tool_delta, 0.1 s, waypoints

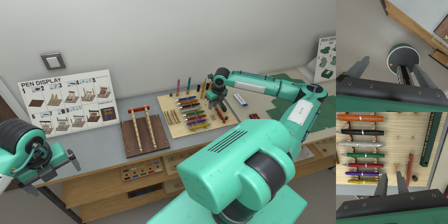R 277 819 770, 0 100 0, 87 0 49, 22. L -302 584 246, 0 100 0, 78 0 63, 110. Camera 915, 3 75 66, 100 -4 0

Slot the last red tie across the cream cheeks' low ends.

R483540518500500517500 L500499500500500500500
